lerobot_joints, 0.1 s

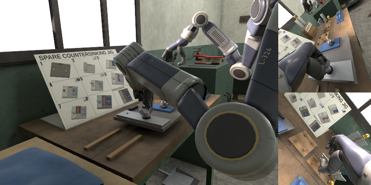R joints 71 43 -53 118 46 -98 5, 439 -310 177, 0 1 -100, 99 12 0, 22, tips 16 21 107, 17 73 108, 6 44 74, -10 40 66, -22 39 60. L joints 43 40 -70 94 74 -71 -48, 448 29 76, 4 -21 -98, -17 96 -21, 0, tips 21 -44 80, 17 -48 124, 6 -43 74, -10 -40 67, -22 -39 60. Torso joints 592. Base. Camera 235 624 296, 37 -89 -25, -93 -38 -4
{"right_j1.pos": 70.8, "right_j2.pos": 43.1, "right_j3.pos": -53.0, "right_j4.pos": 117.6, "right_j5.pos": 46.3, "right_j6.pos": -97.7, "right_j7.pos": 5.0, "right_grip.pos": 23, "right_thumb_x.pos": 16.3, "right_thumb_y.pos": 21.2, "right_thumb_z.pos": 106.5, "right_index_x.pos": 16.7, "right_index_y.pos": 72.6, "right_index_z.pos": 107.6, "right_middle_x.pos": 6.4, "right_middle_y.pos": 43.6, "right_middle_z.pos": 74.1, "right_ring_x.pos": -10.1, "right_ring_y.pos": 40.0, "right_ring_z.pos": 65.7, "right_little_x.pos": -21.6, "right_little_y.pos": 39.2, "right_little_z.pos": 59.6, "left_j1.pos": 43.2, "left_j2.pos": 39.8, "left_j3.pos": -69.6, "left_j4.pos": 94.2, "left_j5.pos": 73.9, "left_j6.pos": -71.4, "left_j7.pos": -47.5, "left_grip.pos": 0, "left_thumb_x.pos": 21.0, "left_thumb_y.pos": -43.8, "left_thumb_z.pos": 80.4, "left_index_x.pos": 17.2, "left_index_y.pos": -47.6, "left_index_z.pos": 124.5, "left_middle_x.pos": 6.0, "left_middle_y.pos": -43.4, "left_middle_z.pos": 74.4, "left_ring_x.pos": -9.9, "left_ring_y.pos": -40.4, "left_ring_z.pos": 66.6, "left_little_x.pos": -22.3, "left_little_y.pos": -38.9, "left_little_z.pos": 60.0, "t1.pos": 592.1, "forward.pos": 0.0, "left.pos": 0.0, "turn_left.pos": 0.0}

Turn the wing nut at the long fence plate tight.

{"right_j1.pos": 70.7, "right_j2.pos": 43.1, "right_j3.pos": -53.0, "right_j4.pos": 117.6, "right_j5.pos": 46.3, "right_j6.pos": -97.7, "right_j7.pos": 5.0, "right_grip.pos": 23, "right_thumb_x.pos": 16.4, "right_thumb_y.pos": 21.7, "right_thumb_z.pos": 106.6, "right_index_x.pos": 16.4, "right_index_y.pos": 72.5, "right_index_z.pos": 107.7, "right_middle_x.pos": 6.4, "right_middle_y.pos": 43.7, "right_middle_z.pos": 73.5, "right_ring_x.pos": -10.1, "right_ring_y.pos": 39.9, "right_ring_z.pos": 65.7, "right_little_x.pos": -21.0, "right_little_y.pos": 39.3, "right_little_z.pos": 59.0, "left_j1.pos": 48.5, "left_j2.pos": 37.4, "left_j3.pos": -71.1, "left_j4.pos": 97.5, "left_j5.pos": 73.5, "left_j6.pos": -74.0, "left_j7.pos": -48.9, "left_grip.pos": 0, "left_thumb_x.pos": 20.9, "left_thumb_y.pos": -44.1, "left_thumb_z.pos": 80.2, "left_index_x.pos": 16.6, "left_index_y.pos": -49.6, "left_index_z.pos": 124.8, "left_middle_x.pos": 6.0, "left_middle_y.pos": -43.4, "left_middle_z.pos": 74.3, "left_ring_x.pos": -9.9, "left_ring_y.pos": -40.3, "left_ring_z.pos": 66.6, "left_little_x.pos": -22.2, "left_little_y.pos": -39.0, "left_little_z.pos": 59.9, "t1.pos": 592.1, "forward.pos": -0.1, "left.pos": -0.1, "turn_left.pos": 0.0}
